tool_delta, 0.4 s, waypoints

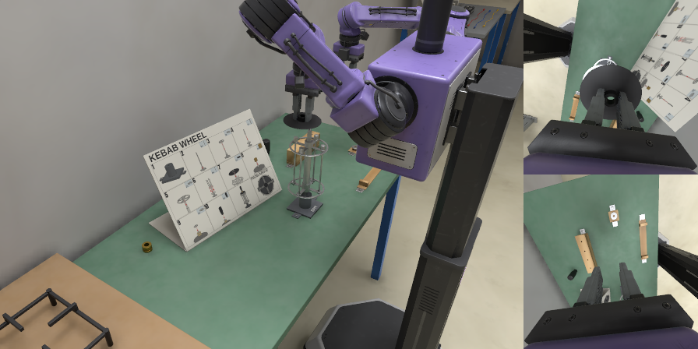R 289 538 1433, 0 100 0, 83 0 -56, 32. L 114 527 1113, -1 100 0, -91 -1 42, 25. Base. Camera 865, 0 55 84, 100 0 0

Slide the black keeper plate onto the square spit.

R500500500500500501500 L478484513500499498475 B500500499
